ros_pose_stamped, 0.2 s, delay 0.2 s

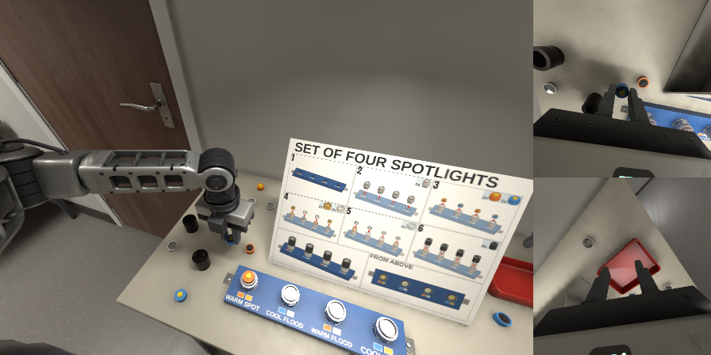R 500 -480 94, 1 0 -100, -53 -85 0, 44. L 373 183 57, 0 0 -100, -6 -100 0, 23. Base. Camera 120 23 507, 71 20 -67, 27 -96 0
right_pose: {position: {x: 0.4998, y: -0.4803, z: 0.0936}, orientation: {x: -0.960, y: 0.278, z: -0.002, w: 0.002}}
right_gripper: {position: 0.0439}
left_pose: {position: {x: 0.3731, y: 0.1827, z: 0.0573}, orientation: {x: 1.000, y: -0.028, z: 0.000, w: 0.002}}
left_gripper: {position: 0.0227}
base: {forward: 0.0000, left: 0.0000, turn_left: 0.000}

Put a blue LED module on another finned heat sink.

right_pose: {position: {x: 0.4999, y: -0.4805, z: 0.0934}, orientation: {x: -0.960, y: 0.278, z: -0.002, w: 0.002}}
left_pose: {position: {x: 0.3375, y: 0.1106, z: 0.0939}, orientation: {x: 1.000, y: -0.029, z: -0.001, w: 0.001}}
left_gripper: {position: 0.0169}
base: {forward: 0.0001, left: -0.0001, turn_left: 0.000}
